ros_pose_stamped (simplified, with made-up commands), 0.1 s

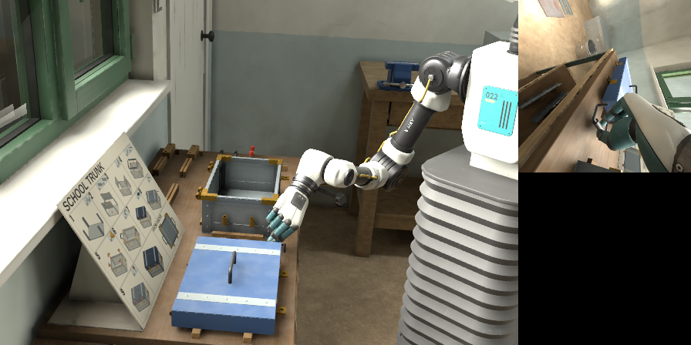R 484 -327 48, 41 -40 -82, 74 67 4, 0, tips 14 36 124, 16 56 126, 7 44 66, -10 38 59, -21 38 54. Base. Camera 1439 550 765, -66 -65 -38, -71 70 4
pose: {position: {x: 0.4841, y: -0.3271, z: 0.0484}, orientation: {x: 0.390, y: 0.871, z: -0.104, w: 0.281}}
gripper: {position: 0.0000}
thumb: {thumb_x: 0.0142, thumb_y: 0.0360, thumb_z: 0.1243}
index: {index_x: 0.0161, index_y: 0.0563, index_z: 0.1260}
middle: {middle_x: 0.0067, middle_y: 0.0436, middle_z: 0.0665}
ring: {ring_x: -0.0100, ring_y: 0.0383, ring_z: 0.0594}
little: {little_x: -0.0206, little_y: 0.0384, little_z: 0.0540}
base: {forward: 0.0000, left: 0.0000, turn_left: 0.000}

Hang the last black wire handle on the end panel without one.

pose: {position: {x: 0.4843, y: -0.3270, z: 0.0609}, orientation: {x: 0.390, y: 0.871, z: -0.104, w: 0.281}}
thumb: {thumb_x: 0.0160, thumb_y: 0.0476, thumb_z: 0.1205}
index: {index_x: 0.0179, index_y: 0.0449, index_z: 0.1220}
middle: {middle_x: 0.0067, middle_y: 0.0435, middle_z: 0.0663}
ring: {ring_x: -0.0104, ring_y: 0.0380, ring_z: 0.0587}
little: {little_x: -0.0200, little_y: 0.0383, little_z: 0.0543}
base: {forward: 0.0000, left: 0.0000, turn_left: 0.001}
